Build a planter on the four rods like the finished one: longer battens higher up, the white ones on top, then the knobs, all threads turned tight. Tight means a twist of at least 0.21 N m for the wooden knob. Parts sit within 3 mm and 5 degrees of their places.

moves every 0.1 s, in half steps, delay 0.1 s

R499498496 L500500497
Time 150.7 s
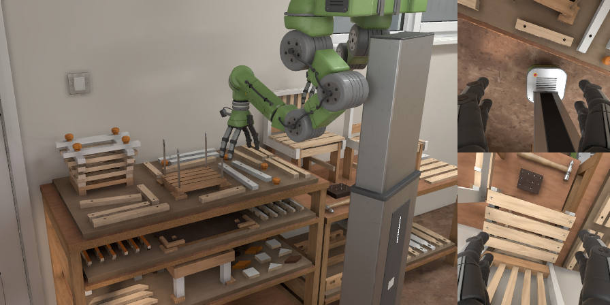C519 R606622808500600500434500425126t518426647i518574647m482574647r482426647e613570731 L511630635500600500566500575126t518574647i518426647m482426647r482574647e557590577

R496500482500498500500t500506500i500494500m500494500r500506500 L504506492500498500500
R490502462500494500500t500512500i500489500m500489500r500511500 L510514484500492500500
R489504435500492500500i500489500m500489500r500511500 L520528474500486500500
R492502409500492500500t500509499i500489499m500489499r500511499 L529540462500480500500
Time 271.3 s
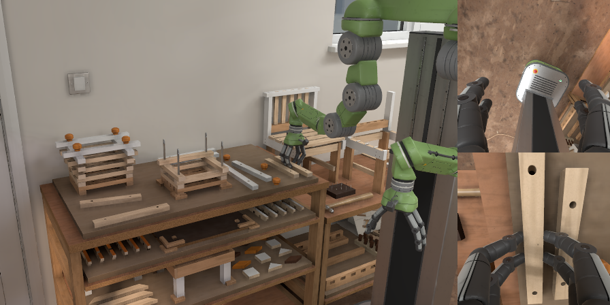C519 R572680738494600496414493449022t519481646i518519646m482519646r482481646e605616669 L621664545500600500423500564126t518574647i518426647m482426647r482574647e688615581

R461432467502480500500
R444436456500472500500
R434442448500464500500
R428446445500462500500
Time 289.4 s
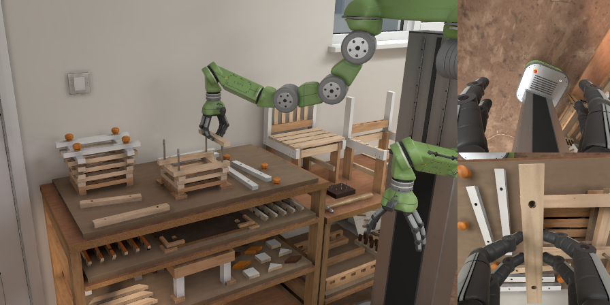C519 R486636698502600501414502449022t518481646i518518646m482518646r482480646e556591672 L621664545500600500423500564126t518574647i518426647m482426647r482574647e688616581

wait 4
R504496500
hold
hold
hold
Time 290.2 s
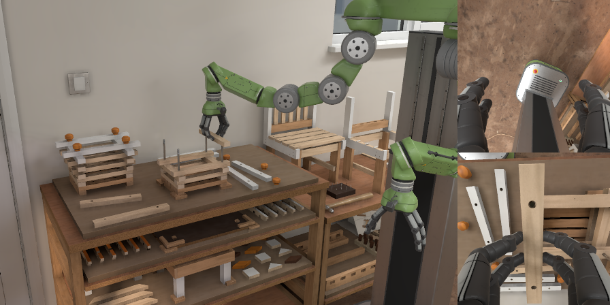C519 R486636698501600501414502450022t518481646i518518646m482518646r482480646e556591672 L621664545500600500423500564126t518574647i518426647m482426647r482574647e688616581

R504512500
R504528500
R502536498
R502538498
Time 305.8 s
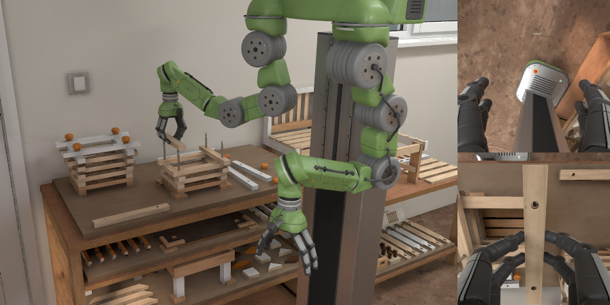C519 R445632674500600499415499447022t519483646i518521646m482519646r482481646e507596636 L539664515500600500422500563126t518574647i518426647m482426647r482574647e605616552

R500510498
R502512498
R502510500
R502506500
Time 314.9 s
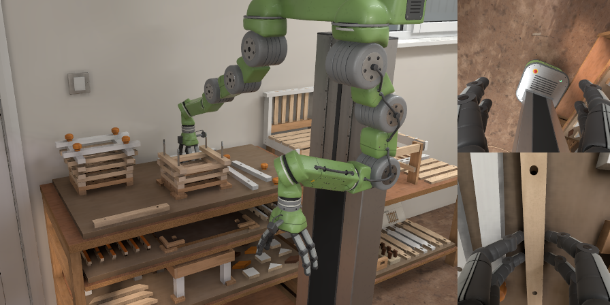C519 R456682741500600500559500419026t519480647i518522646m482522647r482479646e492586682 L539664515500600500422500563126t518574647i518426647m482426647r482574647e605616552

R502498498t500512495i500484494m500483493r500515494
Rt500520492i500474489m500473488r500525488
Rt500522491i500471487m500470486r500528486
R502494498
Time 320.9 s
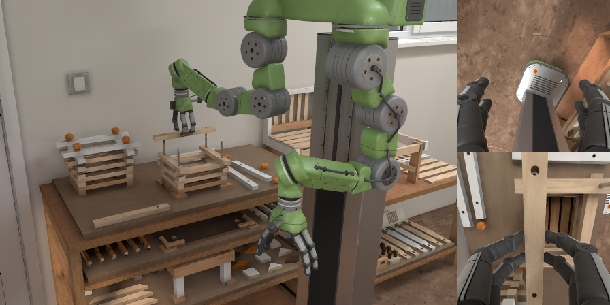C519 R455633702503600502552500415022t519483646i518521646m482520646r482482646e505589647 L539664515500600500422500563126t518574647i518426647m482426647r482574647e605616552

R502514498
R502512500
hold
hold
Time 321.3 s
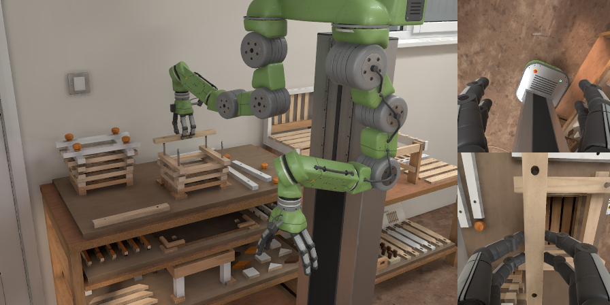C519 R455637703503600502553500415022t519483646i518521646m482520646r482482646e505591647 L539664515500600500422500563126t518574647i518426647m482426647r482574647e605616552

hold
R502512498
R502528498
R502536498
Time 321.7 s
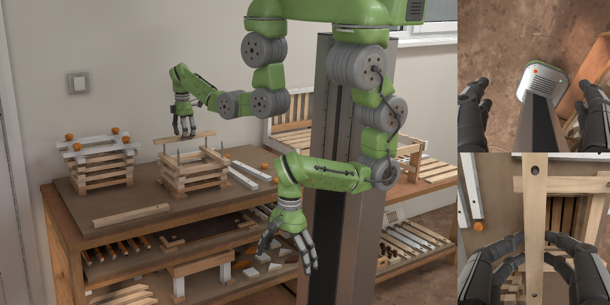C519 R455639702503600502553500415022t519483646i518521646m482520646r482482646e505592647 L539664515500600500422500563126t518574647i518426647m482426647r482574647e605616552

R502538498i500470486m500472489r500527487
R502538498
R502536498
R502528498
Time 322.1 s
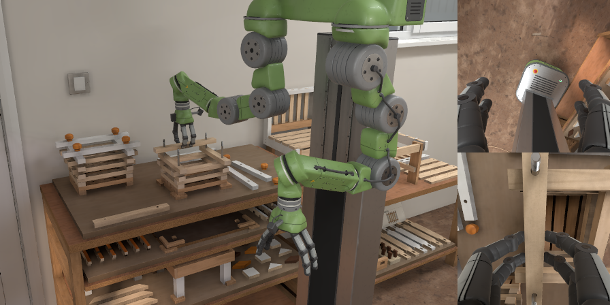C519 R455647702503600502553500415022t519483646i518521646m482520646r482482646e506596646 L539664515500600500422500563126t518574647i518426647m482426647r482574647e605616552

R502518498
R502508498
hold
hold
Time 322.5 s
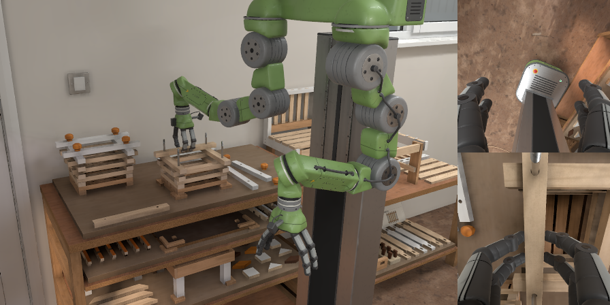C519 R455651702503600502553500415022t519483646i518521646m482520646r482482646e506598646 L539664515500600500422500563126t518574647i518426647m482426647r482574647e605616552

Rt500510496i500484494m500485495r500515495
Rt500499500i500499500m500499500r500501500
Ri500501500m500501500r500499500
Rt500499500i500502500m500502500r500499500
Rt500499500i500502500m500502500r500499500
Rt500498500i500502500m500502500r500498500
Rt500493500i500505500m500505500r500494500
Rm500504500
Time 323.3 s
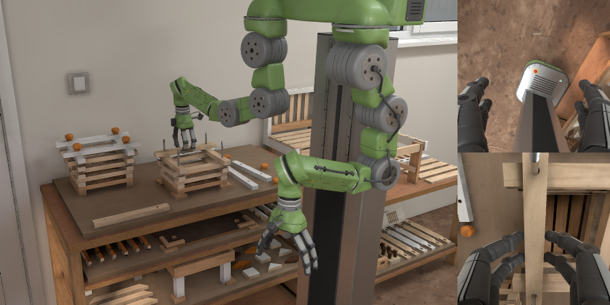C519 R455651702503600502553500415028t519480647i518524646m482522647r482479646e506598646 L539664515500600500422500563126t518574647i518426647m482426647r482574647e605616552

Ri500502500r500496500
Rt500499500
R502486498
R500466498
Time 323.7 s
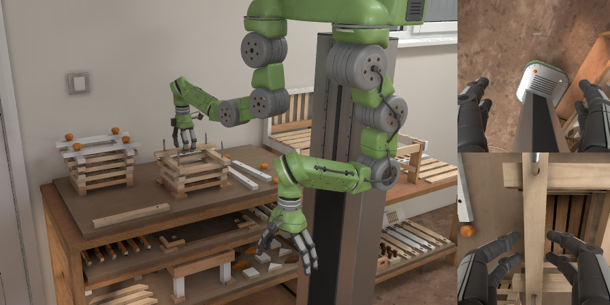C519 R455651702503600502553500415038t519473647i518527646m482526647r482474646e506598645 L539664515500600500422500563126t518574647i518426647m482426647r482574647e605616552

R498448488
R493436472
R485438452500502500500
R474448429
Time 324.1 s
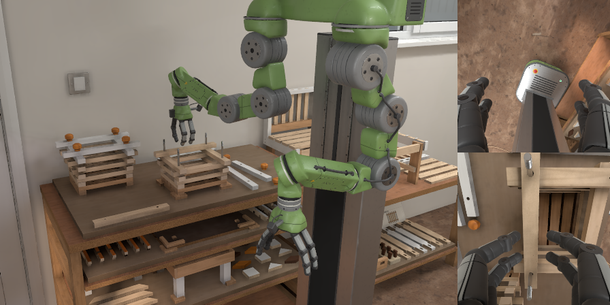C519 R454639698502600503553501415037t519474647i518527646m482526647r482474646e506594645 L539664515500600500422500563126t518574647i518426647m482426647r482574647e605616552

R468462411498500500500
R466474405
R466486403
R466494401498500502500
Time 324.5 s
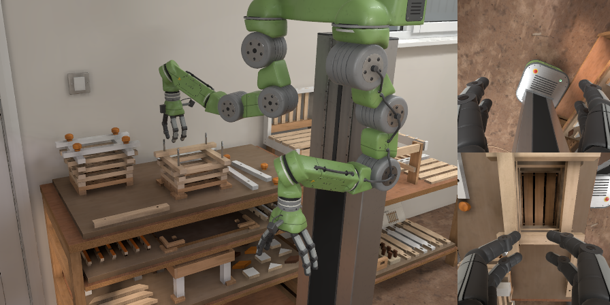C519 R447632679502600502553501415037t519474647i518527646m482526647r482474646e506591638 L539664515500600500422500563126t518574647i518426647m482426647r482574647e605616552

R466508403
R468524407e501508474
R470540411498502500500
R470552415
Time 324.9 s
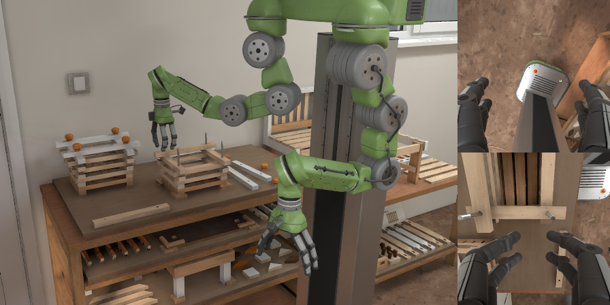C519 R439635659502600502552501415037t519474647i518527646m482526647r482474646e507593631 L539664515500600500422500563126t518574647i518426647m482426647r482574647e605616552

R470560419498500502500
R470560421
R472560421498500502500
R472560421
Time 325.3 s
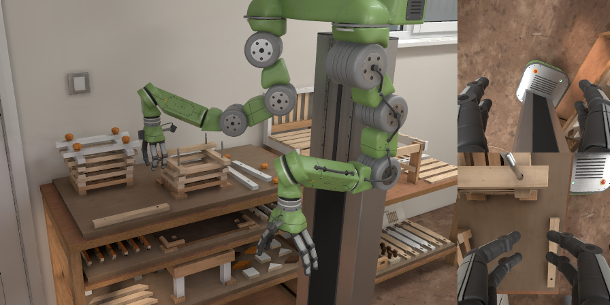C519 R433648641502600502552501415037t519474647i518527646m482526647r482474646e506600627 L539664515500600500422500563126t518574647i518426647m482426647r482574647e605616552

R472558421
R472558421498500504500
R477552430
R483540446
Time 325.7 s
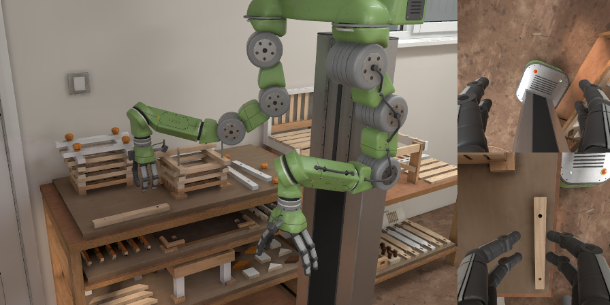C519 R426661624501600501552501415037t519474647i518527646m482526647r482474646e503607623 L539664515500600500422500563126t518574647i518426647m482426647r482574647e605616552

R489524468498500502500
R496508488
hold
hold
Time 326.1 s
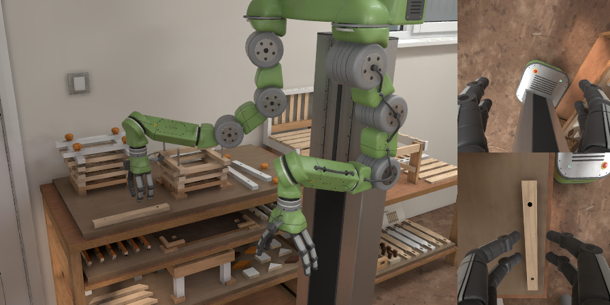C519 R424666618500600501552500414037t519474647i518527646m482526647r482474646e501608621 L539665515500600500422500563126t518574647i518426647m482426647r482574647e605616552

hold
hold
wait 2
R502498502
hold
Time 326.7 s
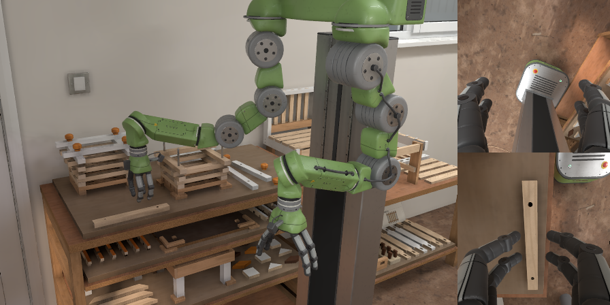C519 R424666618500600501552500415037t519474647i518527646m482526647r482474646e501609621 L539665515500600500422500563126t518574647i518426647m482426647r482574647e605616552

hold
hold
R490512494
R478526490
R466540485
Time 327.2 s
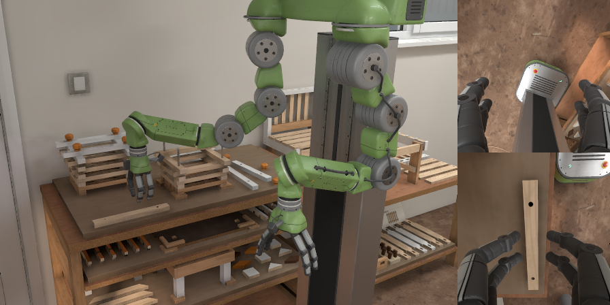C519 R423667618500600500552500415037t519474647i518527646m482526647r482474646e500609621 L539664515500600500422500563126t518574647i518426647m482426647r482574647e605616552

R462548483
R472548487
R486540492
R496530498
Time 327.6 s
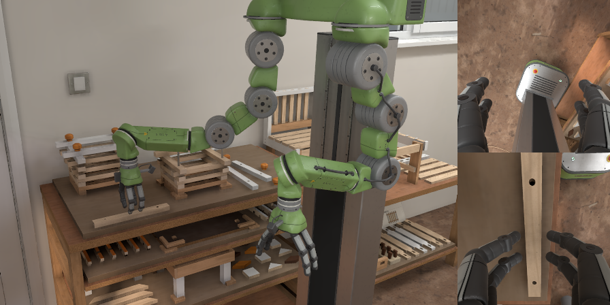C519 R416677614501600501552500415037t519474647i518527646m482526647r482474646e492609620 L539665515500600500422500563126t518574647i518426647m482426647r482574647e605616552

R502522500
R504512500
hold
hold
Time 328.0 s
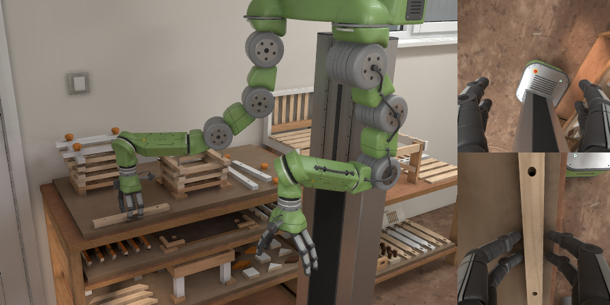C519 R415682614500600501552500414037t519474647i518527646m482526647r482474646e491610619 L539664515500600500422500563126t518574647i518426647m482426647r482574647e605616552

hold
Rt500505500i500496500m500495500r500505500
hold
Rt500505500i500496500m500495500
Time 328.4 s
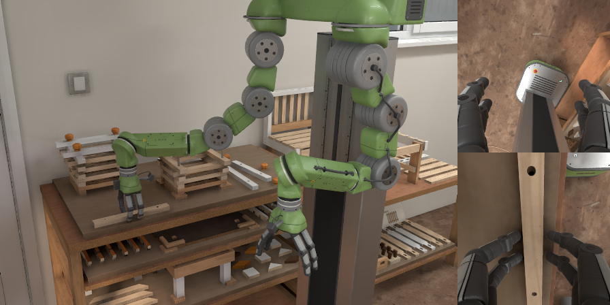C519 R415682614500600500552500415036t519475647i518526646m482526647r482474646e492610619 L539665515500600500422500563126t518574647i518426647m482426647r482574647e605616552

Rt500505500i500496500m500495500r500505500
Rt500505500i500496500m500495500r500505500
Rt500503500i500496500m500499500
Rt500504498i500495498m500494498r500505498
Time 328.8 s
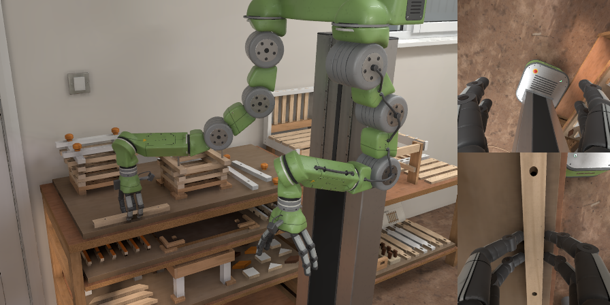C519 R415682614500600500552500415026t519480647i518522646m482521647r482479647e492610619 L539664515500600500422500563126t518574647i518426647m482426647r482574647e605616552

Rt500512495i500483494m500482493r500516494
Rt500519491i500473488m500472487r500526488
Rt500521491i500471487m500470486r500528487
R502484502
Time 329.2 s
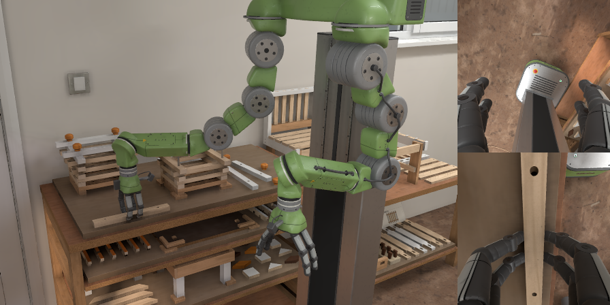C519 R415682614500600500552500415022t519482646i518520646m482519646r482481646e492610619 L539665515500600500422500563126t518574647i518426647m482426647r482574647e605616552

R502464504
R506438510
R514416520
R523404532
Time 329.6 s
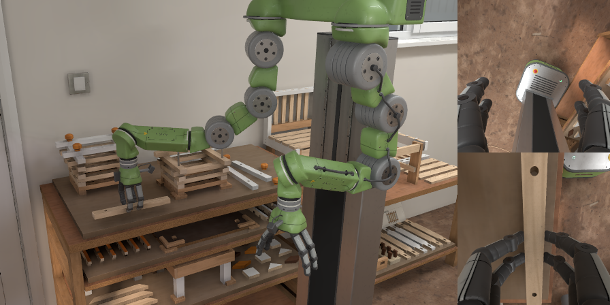C519 R416675615500600500552500415022t519482646i518520646m482519646r482481646e493609620 L539664515500600500422500563126t518574647i518426647m482426647r482574647e605616552

R527402543
R531404549
R531406551
R531408551500502498500
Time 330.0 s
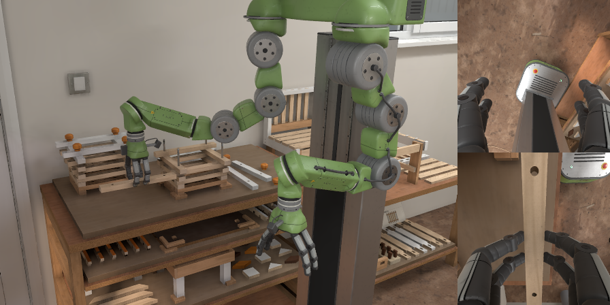C519 R422652625499600500552501415022t519482646i518520646m482519646r482481646e498605622 L539664515500600500422500563126t518574647i518426647m482426647r482574647e605616552

R533410551
R537418557e518444516 Le500502500
R543432569
R550452579
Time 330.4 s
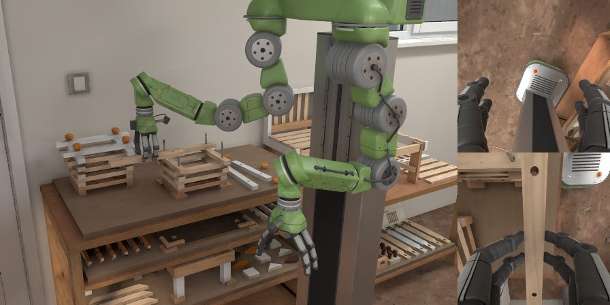C519 R429634637499600500551500414022t519482646i518520646m482519646r482481646e501596626 L539664515500600500422500563126t518574647i518426647m482426647r482574647e605616552

R556474587
R558490593
R558498593500502498500
R552502583
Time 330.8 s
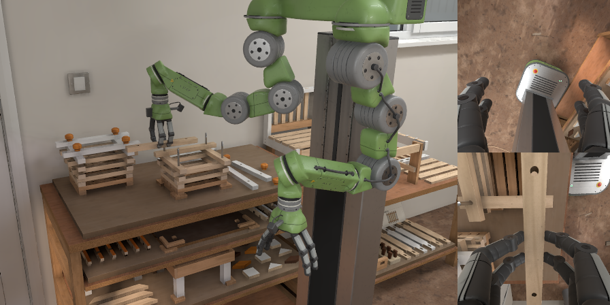C519 R439629653499600500551500414022t519482646i518520646m482519646r482481646e508590629 L539664515500600500422500563126t518574647i518426647m482426647r482574647e605616552

R539502563
R525502539
R512500516
hold
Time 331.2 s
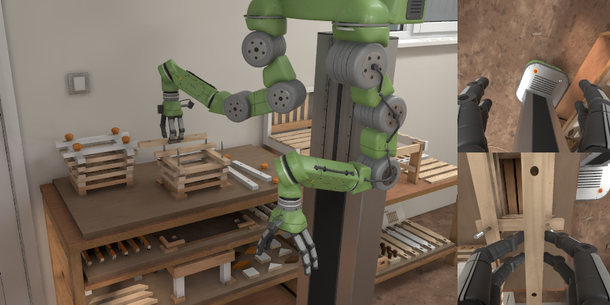C519 R447630668500600499550499414022t519482646i518520646m482519646r482481646e511590632 L539664515500600500422500563126t518574647i518426647m482426647r482574647e605616552

hold
hold
hold
B499500500
B492504499
